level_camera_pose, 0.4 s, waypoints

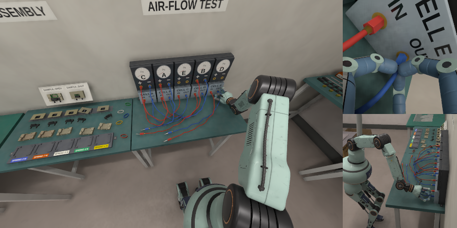R 388 648 690, -16 35 92, 82 -47 32, 4, tips 0 -12 131, 6 3 129, -10 4 131. Base. Head -10 54. Camera 693, 0 81 59, 100 0 0
R597662423484535592582453532004t500500500i500500500m500500500 B500500500 E500500

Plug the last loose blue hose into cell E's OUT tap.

R597662422484534593582453532000t500510496i492496496m513494493 E499499
